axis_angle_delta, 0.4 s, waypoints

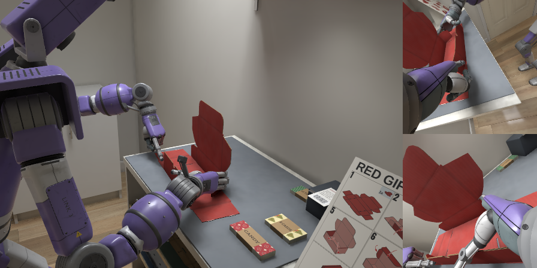R 520 -62 879, 17 95 -26, 96 -22 -17, 96, tips 16 -36 106, 21 132 105, 4 130 109, -12 131 104. L 472 229 846, -3 15 -99, -18 97 16, 0, tips 32 -83 87, 30 -143 98, 5 -34 70, -9 -28 69. Base. Camera 40 -938 1411, 45 81 -37, 88 -48 2

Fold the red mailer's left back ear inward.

right position: -0.3 0.2 -0.7; rotation: 0.08 -0.89 0.45 1.6; thumb: -1.5 0.2 0.0; index: 0.0 -0.3 0.3; middle: 0.0 0.0 0.0
left position: 1.5 -5.0 0.0; rotation: 0.02 -0.08 -1.00 7.6; thumb: 0.0 0.0 0.0; index: -1.1 -0.5 -0.6; middle: 0.0 -0.6 -0.6; ring: 0.0 -0.5 -0.7
base: 0.1 0.1 0.0
